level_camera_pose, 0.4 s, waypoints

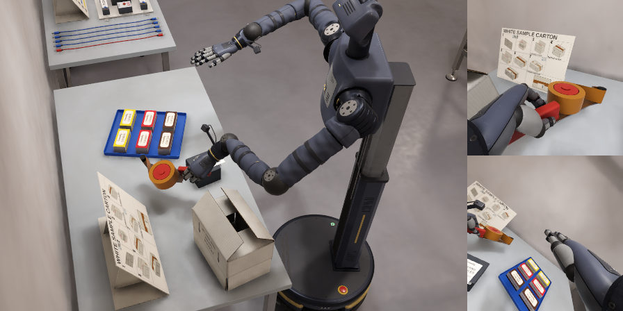R -54 1253 1721, -37 91 -16, -84 -41 -37, 30, tips 56 104 74, 27 144 97, 5 154 102, -18 145 97, -40 123 85. L -155 1483 1367, -52 79 33, 53 -1 85, 14, tips 20 -31 124, 15 -62 125, 4 -58 124, -14 -46 114, -24 -38 100. Base. Camera 1648, 1 71 70, 100 -2 0
R487813680463591484416459463030t500500500i500500500m500500500r500500500l500500500 L461871592448579533553499585014t500500500i500500500m500500500r500500500l500500500 B500500500

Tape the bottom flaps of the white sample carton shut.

R487813680463591484416460463029i500499501m499499501r500500501l500499501 L461852592448579532553500585001t495465484i504524490m500506498r503506495l506506494
